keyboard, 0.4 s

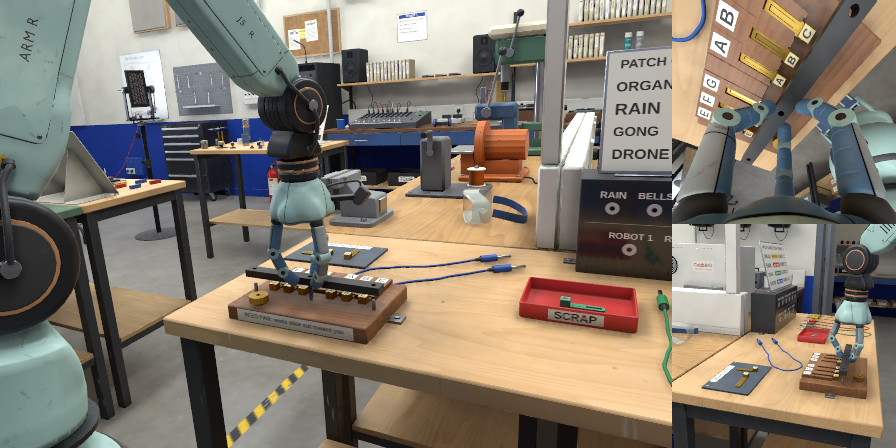R -58 262 713, 1 100 3, -45 3 -89, 27, tips 0 -20 148, 19 13 148, -19 12 149. Base. Camera 332, -2 25 97, 100 6 0

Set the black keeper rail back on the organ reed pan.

> f7 x14
